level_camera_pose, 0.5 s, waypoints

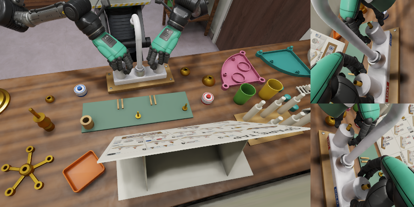R -108 481 462, 0 100 -1, 89 0 -45, 46, tips 15 15 124, 24 77 126, 7 75 125, -10 40 66, -21 39 60. L 35 481 497, 1 100 -1, 67 0 74, 45, tips 15 -16 124, 23 -76 126, 6 -76 125, -10 -40 66, -21 -39 59. Base. Camera 1335, 4 84 54, 100 -5 0
R473620365500600499589500455046t500500500i500500500m500500500r500500500l500500500 L509620374501600499567500574045t500500500i500500500m500500500r500500500l500500500 B500500500

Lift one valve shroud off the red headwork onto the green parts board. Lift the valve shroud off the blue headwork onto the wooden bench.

R473620365500600499589500455038t500499500i500488500m500492500 L509620374501600499567500574039t500501500i500510500m501503500
